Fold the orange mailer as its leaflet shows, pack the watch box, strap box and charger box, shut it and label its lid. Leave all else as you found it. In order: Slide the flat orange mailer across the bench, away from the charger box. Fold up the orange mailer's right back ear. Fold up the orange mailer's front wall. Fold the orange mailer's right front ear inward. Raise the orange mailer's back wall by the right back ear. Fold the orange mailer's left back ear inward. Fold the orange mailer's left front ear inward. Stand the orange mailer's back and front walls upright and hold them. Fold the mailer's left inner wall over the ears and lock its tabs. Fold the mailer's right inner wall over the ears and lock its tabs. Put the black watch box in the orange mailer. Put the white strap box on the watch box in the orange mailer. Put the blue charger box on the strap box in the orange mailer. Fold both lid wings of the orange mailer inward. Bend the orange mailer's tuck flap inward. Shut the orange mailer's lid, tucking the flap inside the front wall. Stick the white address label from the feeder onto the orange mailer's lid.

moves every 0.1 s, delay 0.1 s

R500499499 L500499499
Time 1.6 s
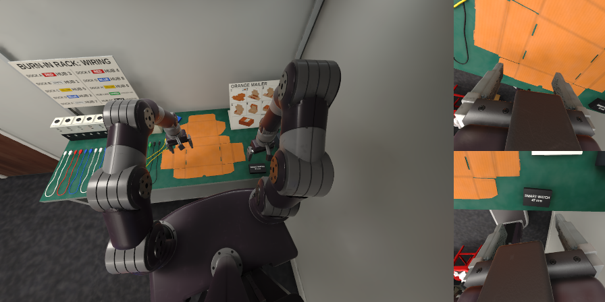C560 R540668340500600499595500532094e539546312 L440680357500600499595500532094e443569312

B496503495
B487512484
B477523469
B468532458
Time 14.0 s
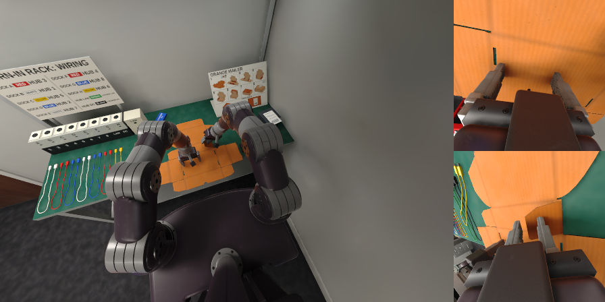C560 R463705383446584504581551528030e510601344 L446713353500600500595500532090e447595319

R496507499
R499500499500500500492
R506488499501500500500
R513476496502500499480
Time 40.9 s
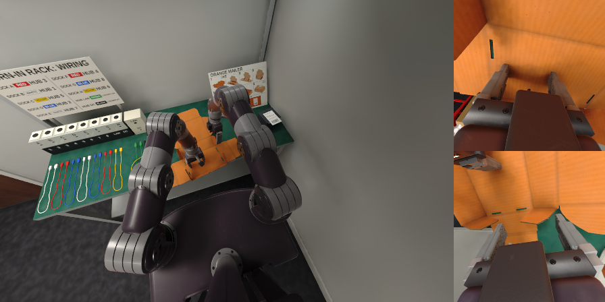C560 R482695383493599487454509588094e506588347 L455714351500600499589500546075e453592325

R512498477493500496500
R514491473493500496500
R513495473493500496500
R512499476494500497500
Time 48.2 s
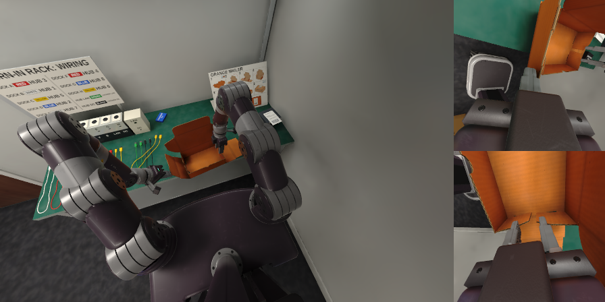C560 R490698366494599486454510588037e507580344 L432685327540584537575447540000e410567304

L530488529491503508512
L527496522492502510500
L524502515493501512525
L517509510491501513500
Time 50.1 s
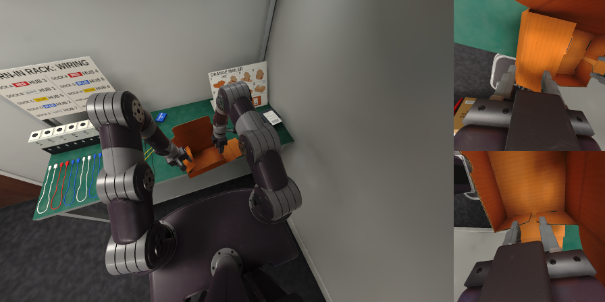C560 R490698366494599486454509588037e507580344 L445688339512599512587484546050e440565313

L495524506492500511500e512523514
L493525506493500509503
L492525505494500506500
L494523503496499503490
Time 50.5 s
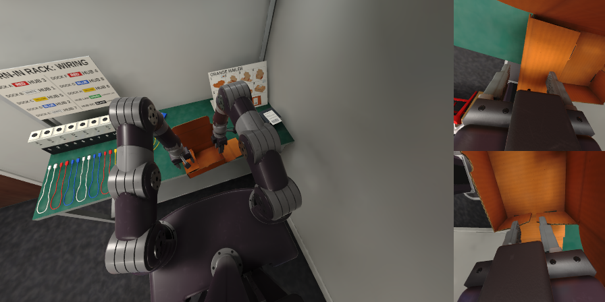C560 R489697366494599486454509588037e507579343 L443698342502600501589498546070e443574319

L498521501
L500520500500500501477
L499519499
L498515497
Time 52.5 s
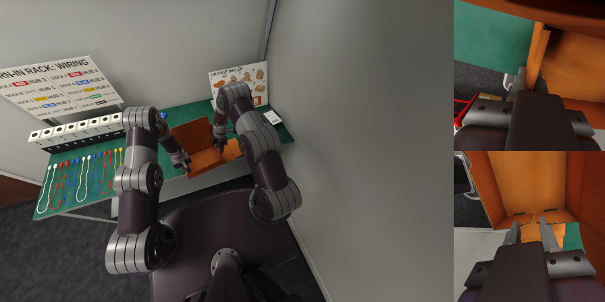C560 R490698366494599486454509588037e507579343 L440709341501600501589499546016e442584323

hold
hold
L502503500499500501504
L502505500
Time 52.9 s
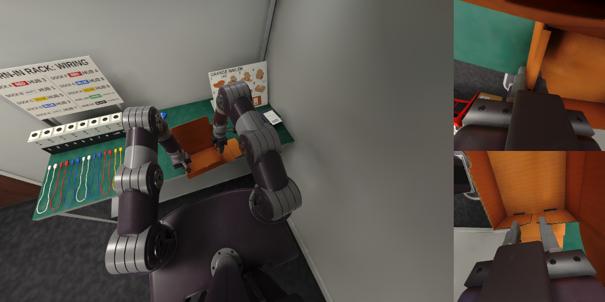C560 R490698366494599487454509588037e507579343 L440709341501600501589499546016e442584323

L502506500
R501504499499500500500 L502509501
L502511501
L502512500499499500504
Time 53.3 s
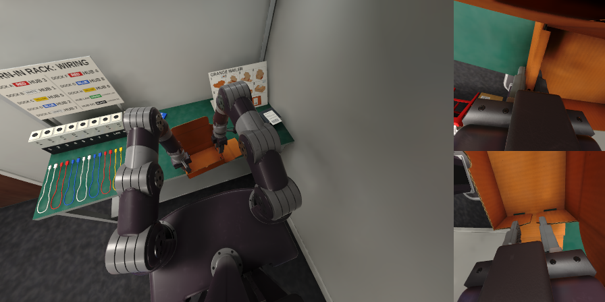C560 R489698367494599486454509588037e507580344 L440710341500600500589499546017e441585324

hold
hold
hold
hold
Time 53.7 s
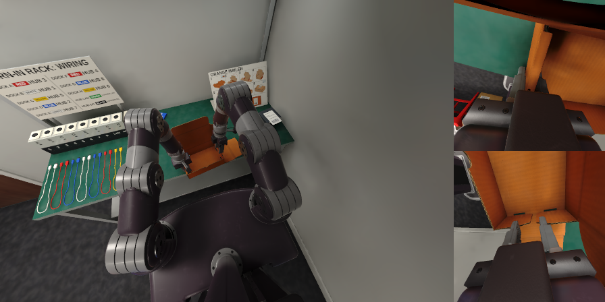C560 R489698366494599486454509588037e507580344 L440711341501600500589499546017e441586324

L500500500500500500500
hold
hold
R500504499
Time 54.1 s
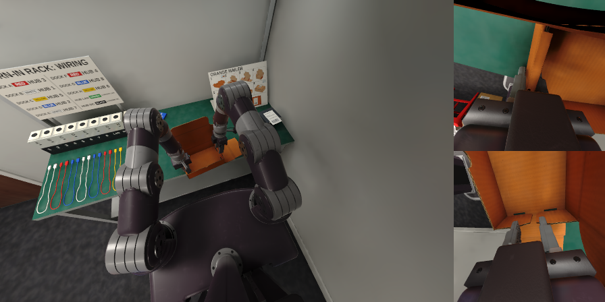C560 R489697366494599486454510588037e507580343 L440711341501600500589499546016e441586323

L500499499500500500504
hold
hold
hold
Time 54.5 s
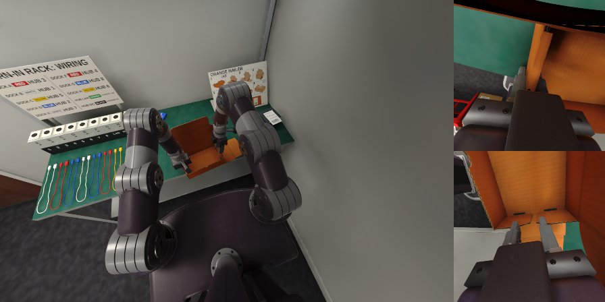C560 R490698366494599486454510588037e507580343 L440711340501600500589499546016e441586323

L501500500500500500510
L501500500500500500506
hold
L500497500500499501500
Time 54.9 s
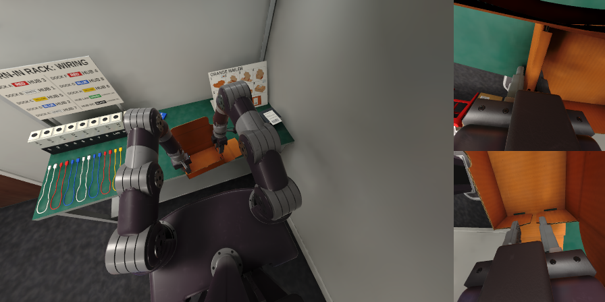C560 R489698366494599486454510588037e507580343 L440711340501600500589499546022e441586323

L500493500
L501493500
L501496499
hold
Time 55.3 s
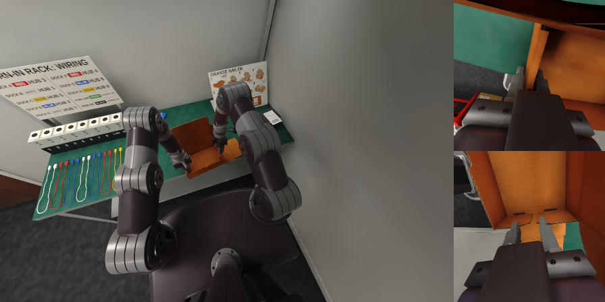C560 R489698366494599486454510588037e507580343 L440709341501600500589499547022e441584322

hold
L500500500499500500478
hold
hold
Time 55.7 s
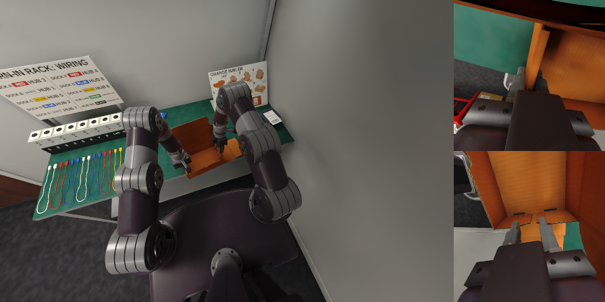C560 R490697366494599486454510588037e507580343 L440709340501600499589500546014e441584322

hold
hold
hold
hold
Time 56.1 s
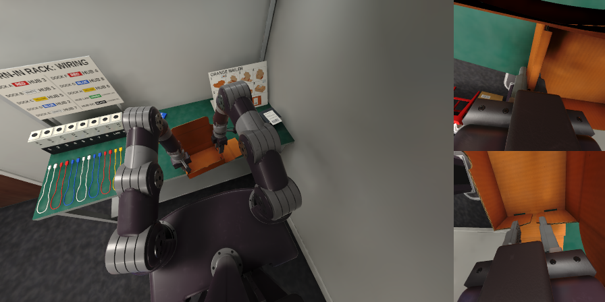C560 R490698366494599486454510588037e507580343 L440709340500600499589500546013e442584323

hold
L501502501501500500504
L501504501
L501507501
L501509501
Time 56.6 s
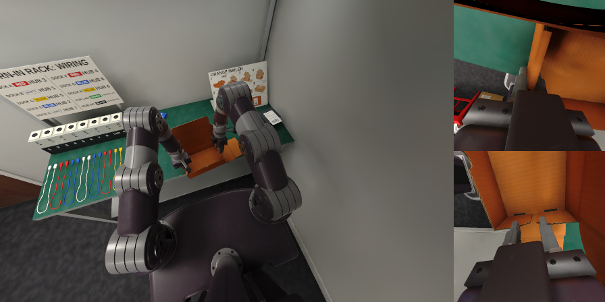C560 R489698366494599486454510588037e507580344 L440709341500600499589500546014e441585323

L502511501500499500504
L502512500
L502511500
hold
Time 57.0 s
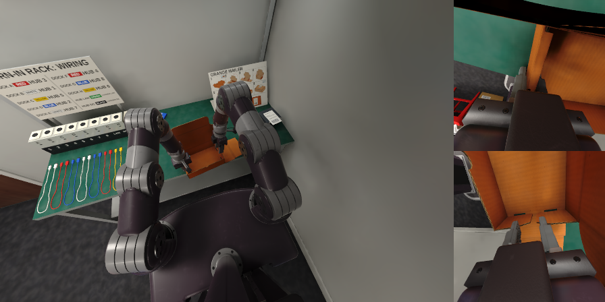C560 R489698366494599486454510588037e507580344 L440711341500600500589501546014e442586324

hold
hold
R505490499499502501500 L501504500500500500490
R511479497497507501493 L501502500
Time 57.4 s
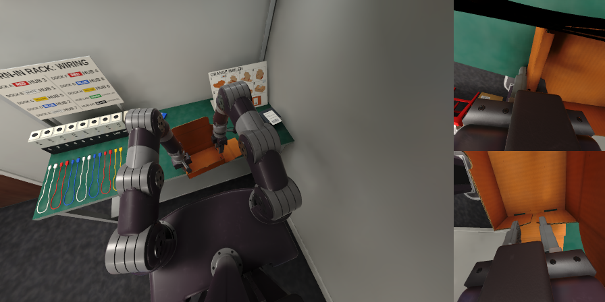C560 R490697366494599486454510588038e508579344 L440712341500600500589500546014e442586324

R522484495493522503500 L501501500
R532498492488536506484 L500501500500501500500
R538508492485543508500 L498501501500502500500
R541511493485544508492 L495501502500504500500
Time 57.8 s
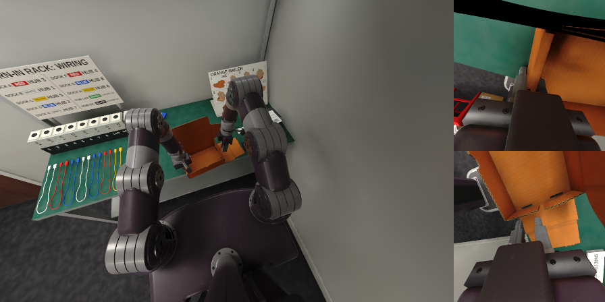C560 R500693363481596478489520597022e523577346 L440711340500600499589501545013e441586323

R541512492485543507500 L492501501500505500500
R541512493485543507494 L491501500500505500500
R541512493485544507500 L491501499500504500500
R542512494485544507493 L491501500500505500500
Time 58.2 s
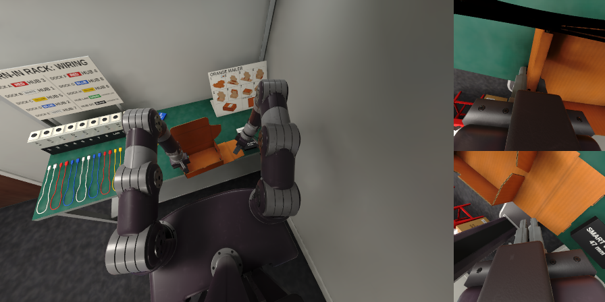C560 R518699361455587478546543577007e546584349 L437712341500600500592500539013e438586322

R542512495486543506500 L491501500500505500500
R539512496487540506500 L491501500500504500500
R524507497492525504500 L494501500
R508502498 L497501499500501500500
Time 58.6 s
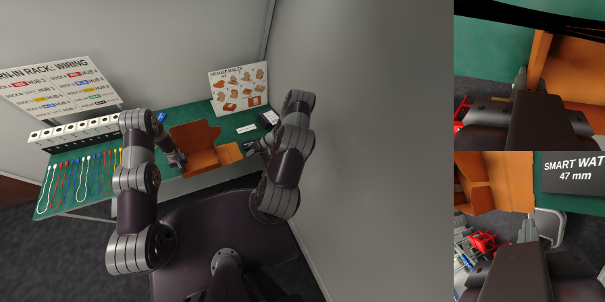C560 R534704359438578494574561528000e565591346 L433712342500600499594500533013e435587322

hold
hold
hold
hold
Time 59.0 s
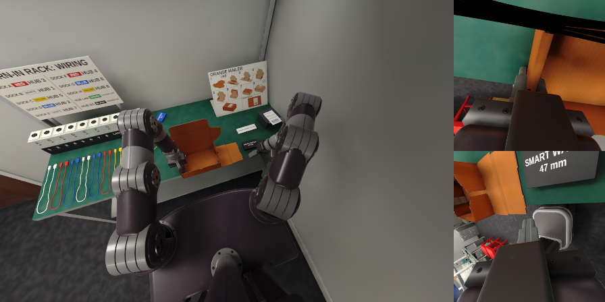C560 R535704359438578495575561526000e566591346 L433712342500600499595500533013e436587322

hold
R500498498
hold
R499499499
hold
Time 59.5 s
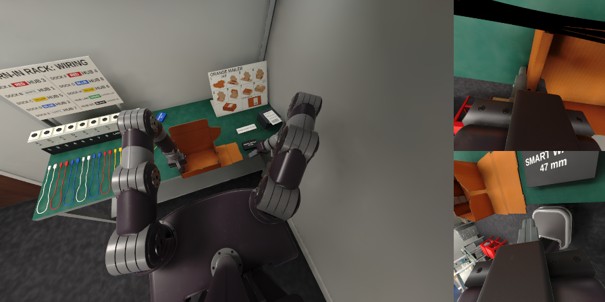C560 R535704359438578495575561526000e566591346 L433712342500600499595500533013e436587322

hold
R497517500
R495535500499500500500
R492544499
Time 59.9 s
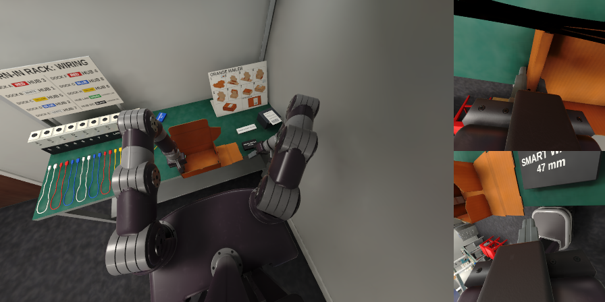C560 R534711359438578494575561526000e565598347 L433712342500600499595500533013e436587322

R488542496
R479525492
R472505490
R479484493
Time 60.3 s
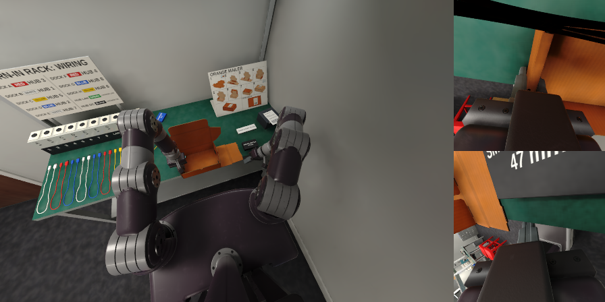C560 R526722356438578494575561525000e559608349 L433712341500600499595500533013e436587322

R491469498
R495459500
R491455499
R485454499
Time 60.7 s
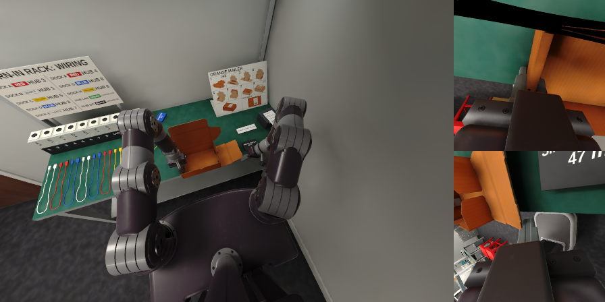C560 R523707356439579495576560525000e556593348 L433712342500600499594500533013e436587322

R479457500e482460497 Le500503501
R470460502500499500500
R462463504501500498500
R457469504502500495500
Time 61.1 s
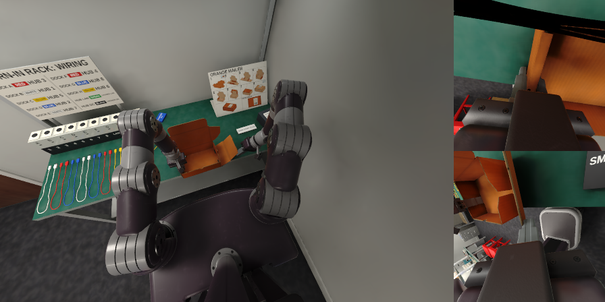C560 R511690357441580495577558526000e545576345 L433712342500600499594500534013e436587322

R456474503502500493500
R457481501501498491500
R459487500500497488512
R465495497501498487500
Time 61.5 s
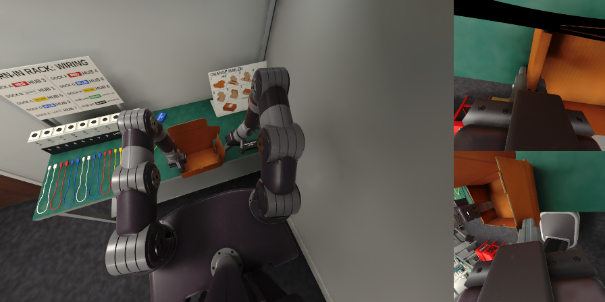C560 R494682358454588495584546529011e525565339 L433712342500600499594500534013e436587322

R472502493503499487519
R480508494503500485500
R485512498503500483521
R491516502503499484500
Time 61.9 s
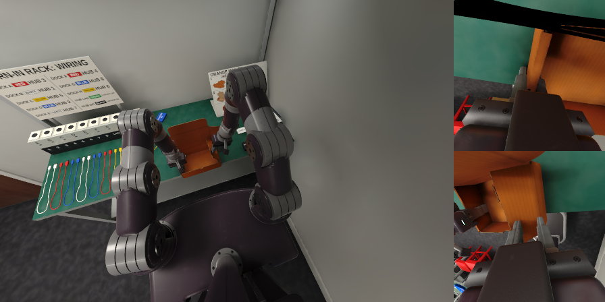C560 R485685357475597499592524531050e510564335 L433712342501600499594500533013e436587322

R496519504502499485516
R500522506502500487500
R502523507501501489503
R504522507500501491500
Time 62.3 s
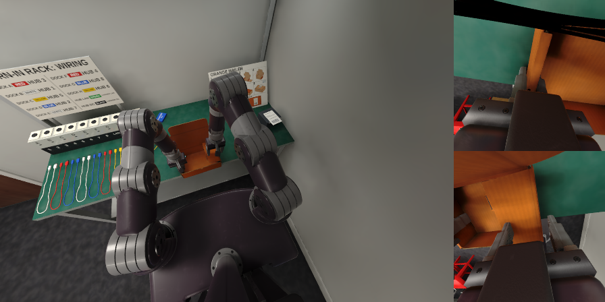C560 R484694359494600500594506533070e501571337 L433712342500600499594500533013e436587322

R503521507500500493490
R501520504500500497500
R500521501500501499475
R502521500
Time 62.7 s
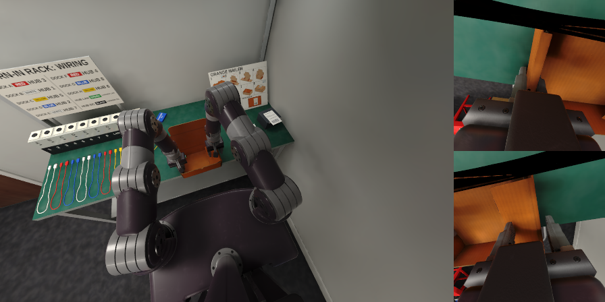C560 R484703361500600499595500533044e498580340 L433712342500600499594500533013e436587322

R503518500
R504513500
R504508500
R505504500
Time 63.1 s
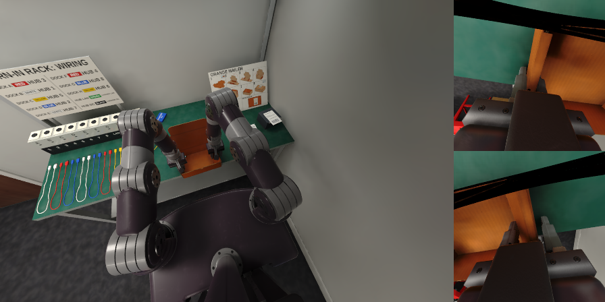C560 R485709361500600500595500532044e497585342 L433712342500600499594500533013e436587322

R504501500
R503500500
hold
R501499500500500500460
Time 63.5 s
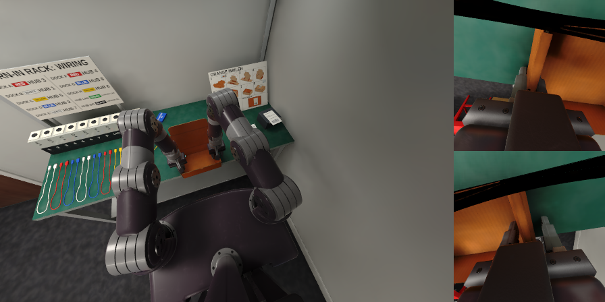C560 R486710361500600500595500532044e498586342 L433712342500600499594500533013e436587322

R500498500500500500460
R502499500500500499472
hold
hold
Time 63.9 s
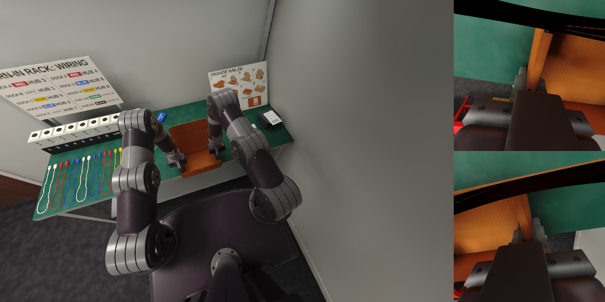C560 R486709362499600499594501533015e498586342 L433712342500600499594500533013e436587322

hold
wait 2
R500499499
hold
hold
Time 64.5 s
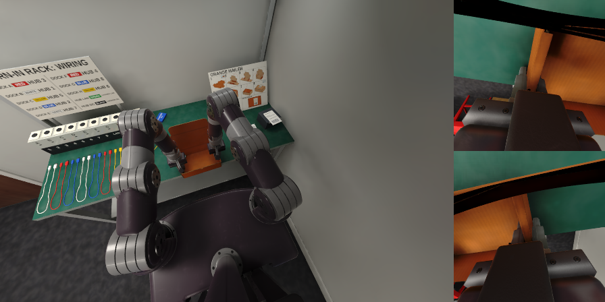C560 R486709361500600500594500533015e498585342 L433712342500600499594500533013e436587322

R500499499
hold
hold
hold
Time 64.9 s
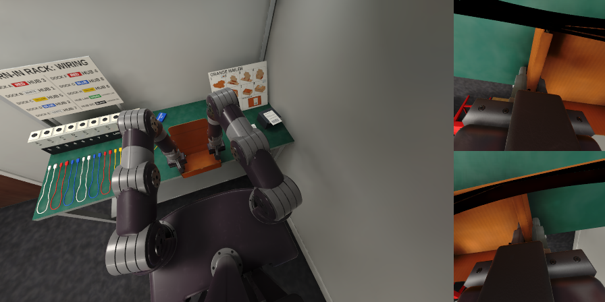C560 R486709361500600500594500533014e498585342 L433712342500600499594500533013e436587322

R500502499500500500504
R499504499
R499506499
R499508499
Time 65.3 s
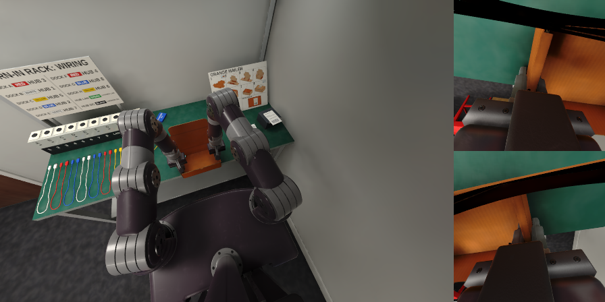C560 R486710362500600500594500533013e498586342 L433712342500600499594500533013e436587323

R500510499
R500511499
hold
hold
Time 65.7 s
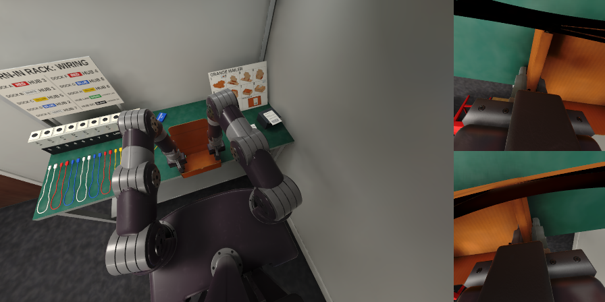C560 R486711362500600500594500533014e497587343 L433712342500600499594500533013e436587323

hold
hold
R500502499500501500490 L500501499
R499499501 L500500502
R496498512 L496500514
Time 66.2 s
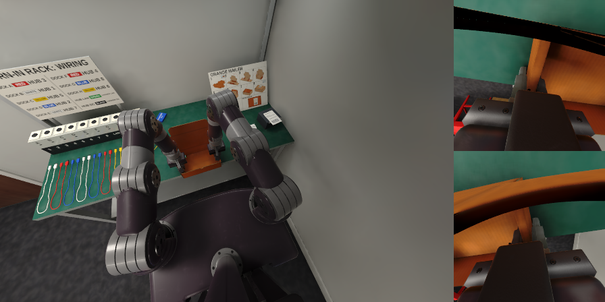C560 R486711362500600500595500533013e498587343 L433712342500600499594500533013e436587323

R492498525 L492500526
R490499531 L490500531
R490499531500501500500 L489500532
R490499531 L489500533500501500500
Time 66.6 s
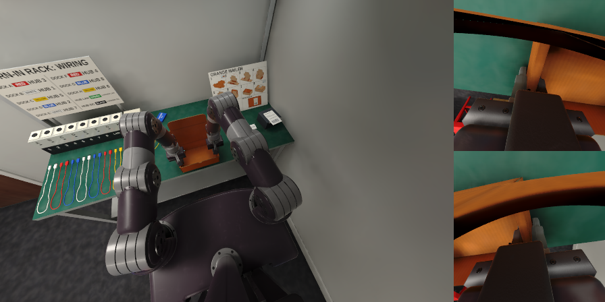C560 R482711374500600499595500532013e499592345 L429712354500600498595500533013e434592323

R491499528501501500500 L490500529
R494499517 L494500517
R498498506501501500520 L498500506501500500520
hold
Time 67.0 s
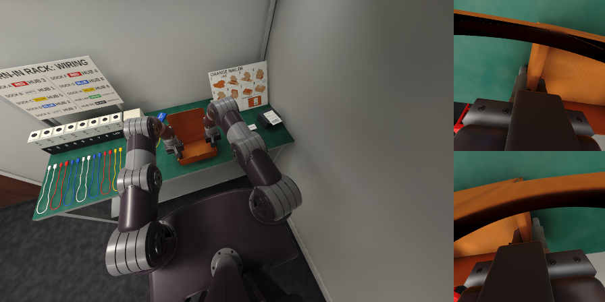C560 R479711381500600500595500531027e499597345 L427712362501600499595500532030e434597323

hold
hold
R500497499 L500496499
R500483499 L500483499
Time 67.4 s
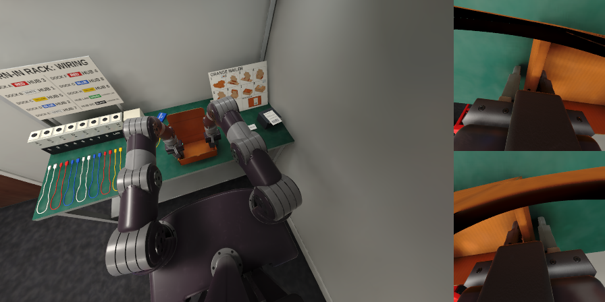C560 R479711381501600500595500531033e499596345 L427712362501600499595500532033e434596324

R500466499 L500466499
R501452499 L501452499
R505448498500496500511 L499448494500500500511
R526465499500481500500 L491465472500496500500
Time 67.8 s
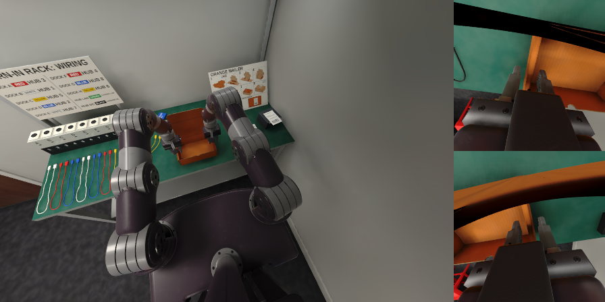C560 R480693381500600501594500533037e501581342 L426694362501600500595500532045e434581319

R550487499499464499518 L483487448499492500510
R561498500499456499500 L479497437499490500500
R563499500499454499512 L478498434499489500511
R563498500500454499500 L478499433499489500500
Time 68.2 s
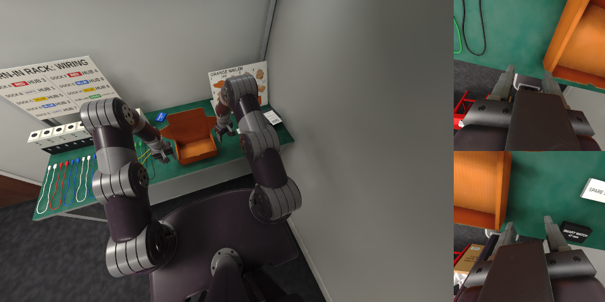C560 R503689382500600500559500580067e515573345 L418690338501600500590499544066e426568311

R563499499500454499511 L478499433499490500511
R564499499500454499500 L478498432500490501500
R561498499500457499506 L478498434500490501511
R549499499500465499500 L480499437499490500500
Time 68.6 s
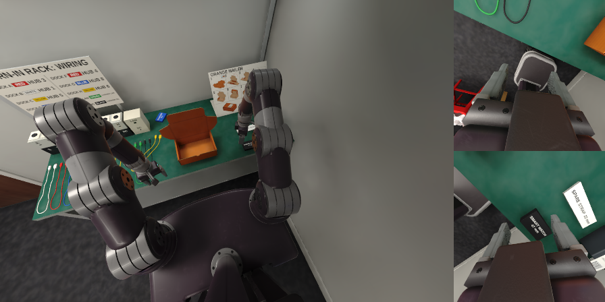C560 R529689383499600500497500600084e533571347 L409690310500600500582500557088e414563302

R536499500500474499500e515501501 L481499440499490499507e468498467
R522499500500484498500 L482499447499491500500
R510500498500493499500 L485499454499493501500
R502499499 L491499470499496501500
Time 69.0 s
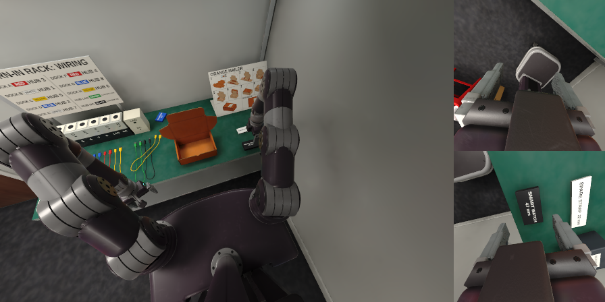C560 R539689383500600500471500596084e539571347 L402689288501600500574499567094e401561288

L496500487
hold
hold
hold
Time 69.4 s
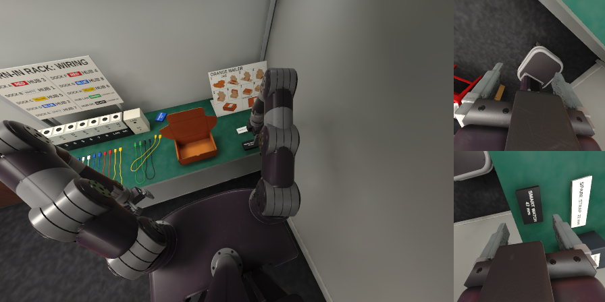C560 R539689383500600500471500596084e539571347 L401689285500600500573500568094e399562286

L500499498
hold
hold
hold
R500517501
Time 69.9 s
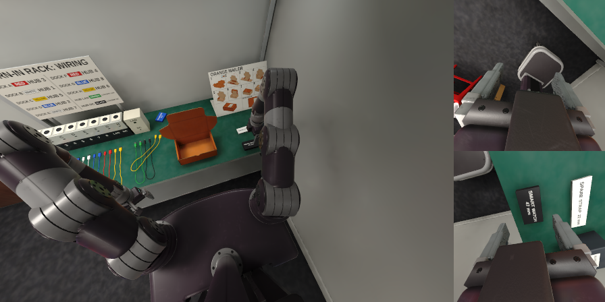C560 R539689383500600500471500596084e539571347 L401689284500600499573500568094e399561286

R500535502
R500543502501499500500
R500541501
R500531499
